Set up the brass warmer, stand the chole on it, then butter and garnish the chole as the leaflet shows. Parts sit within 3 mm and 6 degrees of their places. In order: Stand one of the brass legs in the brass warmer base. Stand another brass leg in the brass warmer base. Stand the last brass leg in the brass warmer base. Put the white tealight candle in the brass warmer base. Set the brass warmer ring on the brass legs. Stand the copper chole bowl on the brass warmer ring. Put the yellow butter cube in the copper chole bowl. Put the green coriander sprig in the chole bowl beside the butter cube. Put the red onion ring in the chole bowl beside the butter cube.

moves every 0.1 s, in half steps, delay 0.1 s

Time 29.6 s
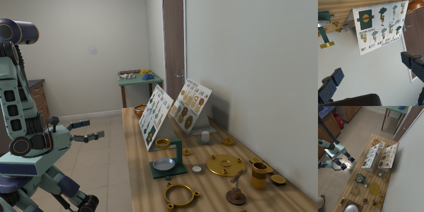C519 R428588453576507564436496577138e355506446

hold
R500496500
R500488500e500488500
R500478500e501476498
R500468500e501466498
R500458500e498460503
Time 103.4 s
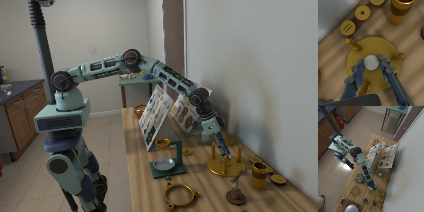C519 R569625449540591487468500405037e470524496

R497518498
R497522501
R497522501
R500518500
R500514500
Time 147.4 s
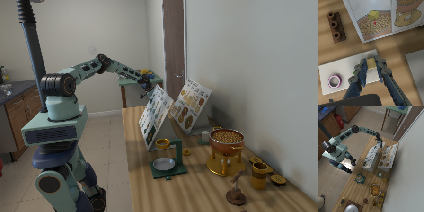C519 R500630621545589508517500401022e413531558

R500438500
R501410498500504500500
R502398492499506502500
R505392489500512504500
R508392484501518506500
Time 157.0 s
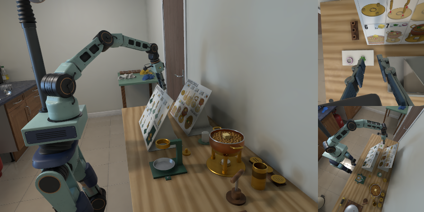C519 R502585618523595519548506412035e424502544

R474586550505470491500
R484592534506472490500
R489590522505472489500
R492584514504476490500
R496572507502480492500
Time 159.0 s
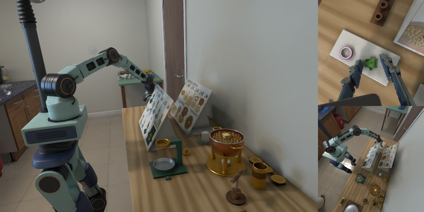C519 R495632629526591534580500439048e428522550

hold
hold
R500504500
R500506500
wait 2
R500506500500500500490
R500506500500500500490
R500506500500500500490
R500506500500500500487
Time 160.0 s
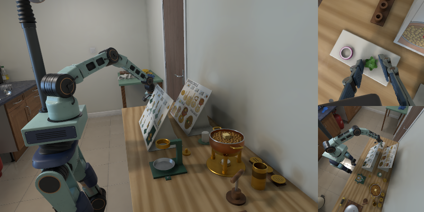C519 R495632629526590534580500439038e428522550

hold
hold
hold
hold
R500488500499502502496
R501458498498508503500
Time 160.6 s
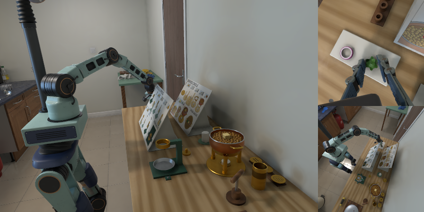C519 R495632629526591534579500439033e428521550

R501422498497516505500
R502402497496524507500
R505394491496530510500
R508392486495532511500
R513394480495532509500
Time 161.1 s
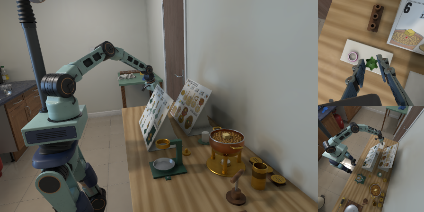C519 R496609628526593527566503425032e423510548

R517398473496532507500
R520404463496532507500
R529412450496532507500
R538428434496532507500
R545450419494532506500
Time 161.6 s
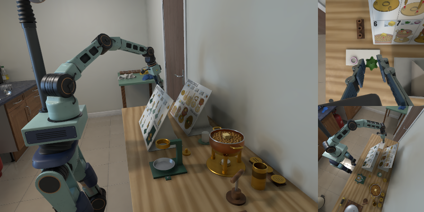C519 R503581615526595515537504407032e423501543

R550474411495532504500e509480485
R549496408495534504500
R550510407496534502500
R551518405494532501500
R550520404494532501500
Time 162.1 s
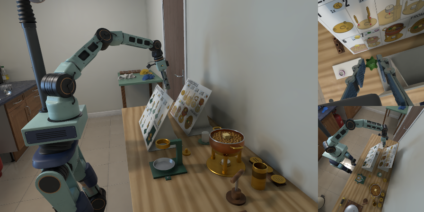C519 R516580590525597503506501400032e427497539

R547518404496532500500
R546516406497532498500
R546514402494534499500
R545512401494534499500
R542512401495532497500e517504492
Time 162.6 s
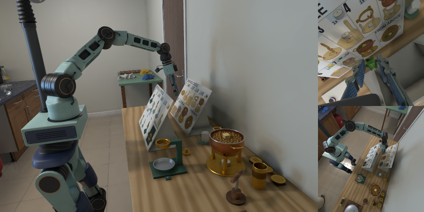C519 R528584566525596492478498402032e432496535

R540510400496532495500e516506493
R542508401496532495500e521510492
R541510399496532495500
R541508399494532494500
R538506399495532492500
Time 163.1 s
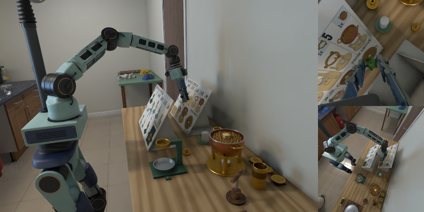C519 R540587535525595480447496415032e439499532

R538506399495532492500
R538506399496532491500
R538504399496532491500
R536504400495530490500
R537502398495528490500
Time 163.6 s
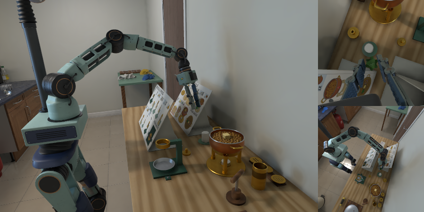C519 R549588510524592470425498433032e447502527

R537504398497520493500e535520474
R538504396498510496500
R537504401
R535502404
R533504412
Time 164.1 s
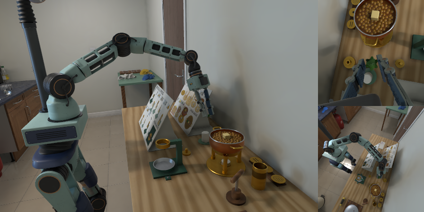C519 R558589482524591465418499443032e458506516

R530504420
R527506430
R522510441
R516518456
R512524470
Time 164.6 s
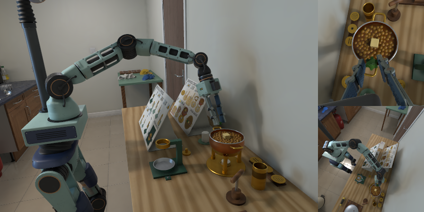C519 R566592461524591465418499443032e465509505

R508520484
R503510495
hold
hold
hold
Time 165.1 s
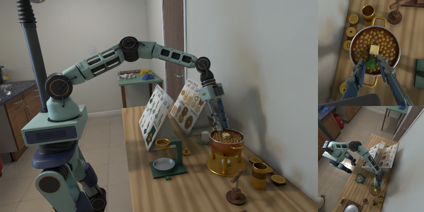C519 R567595459524590465418500443032e466511504

R500512500
R499526502
R499528502
R499520502
R500510500
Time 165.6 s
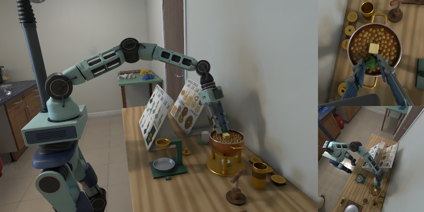C519 R567600459524590465418500443032e467513504

hold
hold
hold
R503502499
hold
hold
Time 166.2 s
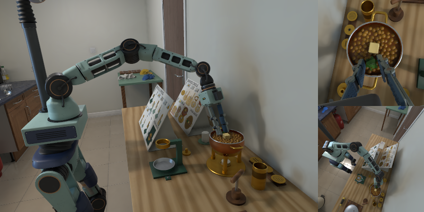C519 R567600459524590465418500443032e467513504

R501502498
hold
R501502498500500500510
R501502498500500500508
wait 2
R500496500
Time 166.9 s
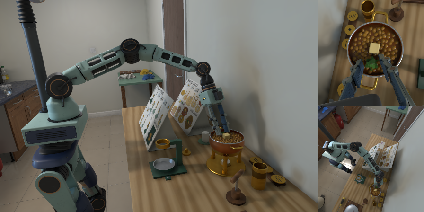C519 R567600459524590465418500443043e467513504

R499472502502498501500
R497446512501494503500
R484446544501484506500e478464517
R473462578505476508500e467460531
R466480597504472509500
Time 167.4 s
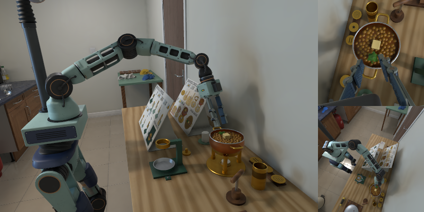C519 R564590468525592470425498434041e462505507

R465492603504472509500
R465500603504472509500
R465500603506472509500
R465498603506472509500
R465498603505472508500
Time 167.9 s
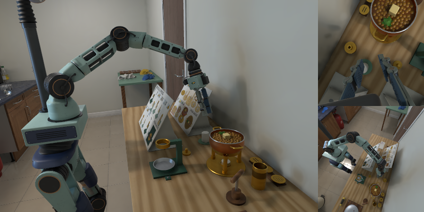C519 R554589500525595481448497414041e453497515

R464500600503472507500
R463500602506470506500
R464500605507470504500
R463500602505470503500e474490524
R464500600505470503500e474494524
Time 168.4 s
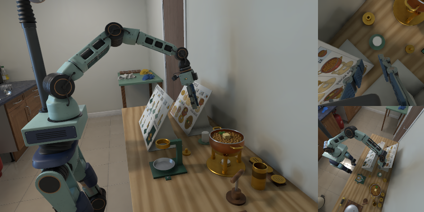C519 R545589525525597491472498404041e445493521

R462500604505470503500
R462500601505472503500
R462500601506472501500
R460500600506470501500
R457500600504470500500
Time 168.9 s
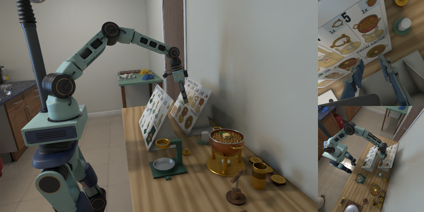C519 R535589553524597503500503400041e439491526

R458500599506470499500
R455500599506470499500
R456500598507472497500
R456502598507472497500
R455504597505470496500
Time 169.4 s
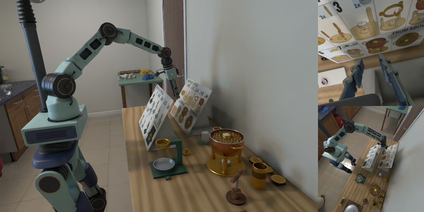C519 R522589583523596515530507405041e434492530

R453502596505470496500e481512523
R450502596507470497500e481512523
R452504597506472494500
R451506595507472493500
R448506597507470493500
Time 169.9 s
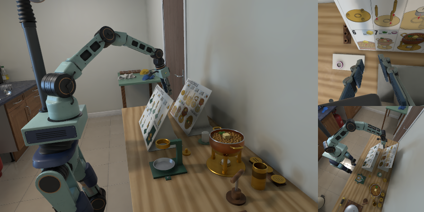C519 R508590610523594526556509417041e429496537

R451510595507472493500
R452518593505472491500
R453530591505472491500
R456540588506472490500
R460554576506472490500
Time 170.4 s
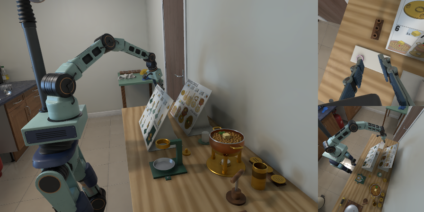C519 R497596633523591535574507434041e427506545

R465566565506474490500
R475570548508478491500
R485570533507480493500
R491564518505482491500
R495558511504484493500
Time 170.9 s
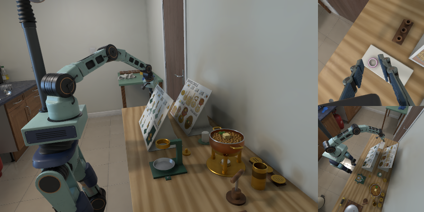C519 R490616646522587544588502453041e428519549

R497548505503488495500
R499540502503492495500
R500522500
hold
hold
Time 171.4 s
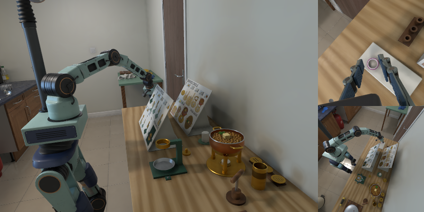C519 R490623646522586546590500457041e430523549

hold
R499516502500498500508
R501532503
R501536503
R499530502
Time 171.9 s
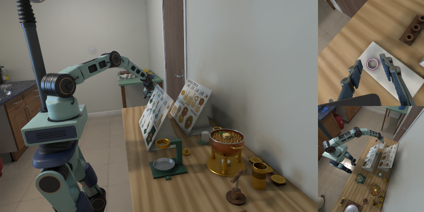C519 R490628647521586547591500458049e431527550

R500522500
R501520498
R500510500
hold
hold
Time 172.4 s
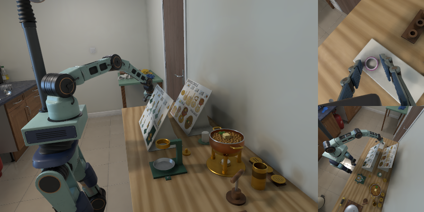C519 R490632647522586547591500458049e431530550

hold
R500500500500500500481
hold
hold
hold
hold
